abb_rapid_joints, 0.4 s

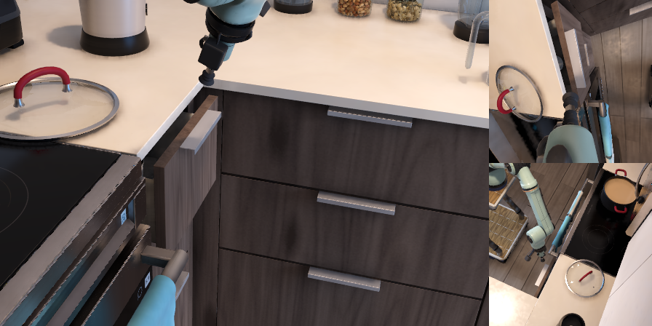R joints 30 42 1 100 -2 14 64, 787 -436 993, 35 -19 -92, -94 0 -35, 40. Camera 516 431 1373, 20 -84 -50, -97 -25 4
MoveAbsJ [30.1,42.0,0.8,100.2,-1.8,14.4,63.8], vmax, fine, tool0;
g_MoveTo 40.0;

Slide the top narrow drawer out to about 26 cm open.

MoveAbsJ [34.3,54.3,4.7,81.6,-7.8,34.0,66.3], vmax, fine, tool0;
